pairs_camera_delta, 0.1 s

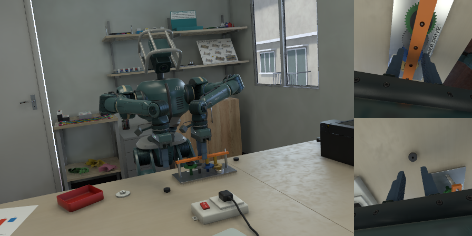R -48 171 1201, 10 98 17, -32 -13 94, 31. L 109 161 1358, 10 98 16, -32 -13 94, 35. Base. Camera 1233, -10 -98 -17

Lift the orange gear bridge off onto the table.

R: position x=+0 y=+0 z=+0 | L: position x=+0 y=+0 z=+0 rotation rx=+0.3 ry=-0.1 rz=+0.4 grip=-25 | base forward=+0 left=+0 turn_left=+0.0
